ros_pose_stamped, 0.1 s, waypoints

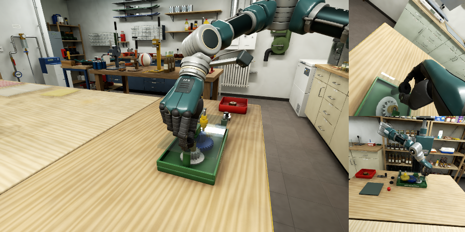R 490 -1 90, 0 -1 -100, 9 100 -1, 13, tips 14 27 124, 16 65 125, 6 45 62, -10 43 56, -22 42 51. Base. Camera 383 331 290, 35 -86 -37, -93 -38 -1
pose: {position: {x: 0.4902, y: -0.0011, z: 0.0902}, orientation: {x: -0.044, y: -0.999, z: 0.004, w: 0.001}}
gripper: {position: 0.0132}
thumb: {thumb_x: 0.0143, thumb_y: 0.0267, thumb_z: 0.1240}
index: {index_x: 0.0162, index_y: 0.0646, index_z: 0.1250}
middle: {middle_x: 0.0065, middle_y: 0.0451, middle_z: 0.0622}
ring: {ring_x: -0.0103, ring_y: 0.0427, ring_z: 0.0557}
little: {little_x: -0.0219, little_y: 0.0418, little_z: 0.0507}
base: {forward: 0.0000, left: 0.0000, turn_left: 0.000}

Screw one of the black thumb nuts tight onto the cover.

pose: {position: {x: 0.4900, y: 0.0006, z: 0.0900}, orientation: {x: -0.305, y: -0.952, z: 0.003, w: 0.000}}
gripper: {position: 0.0000}
thumb: {thumb_x: 0.0178, thumb_y: 0.0461, thumb_z: 0.1191}
index: {index_x: 0.0180, index_y: 0.0479, index_z: 0.1197}
middle: {middle_x: 0.0065, middle_y: 0.0452, middle_z: 0.0622}
ring: {ring_x: -0.0106, ring_y: 0.0422, ring_z: 0.0562}
little: {little_x: -0.0212, little_y: 0.0410, little_z: 0.0513}
